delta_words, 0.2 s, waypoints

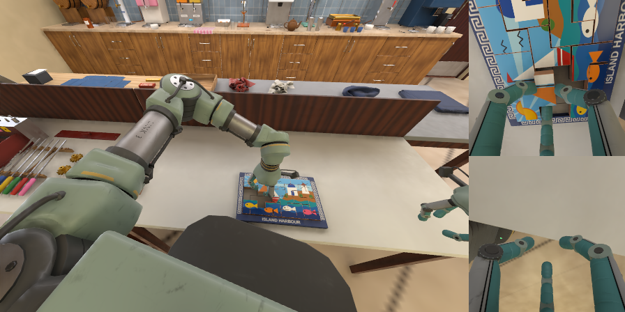R 570 451 155, 0 100 0, 94 0 -35, 44, tips 0 -30 146, 26 15 147, -26 15 146. L 111 545 314, 0 100 1, 33 1 -94, 30, tips 0 20 146, 21 -12 147, -21 -12 146. Base. Head 19 48. Camera 591, 0 75 67, 100 0 0

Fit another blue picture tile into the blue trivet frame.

R right 0 open 1t500501500i500500500m500500500 L down 5 tipaway 1 cw 1 close 15t500490495i484509492m516507493 B500500500 E500500
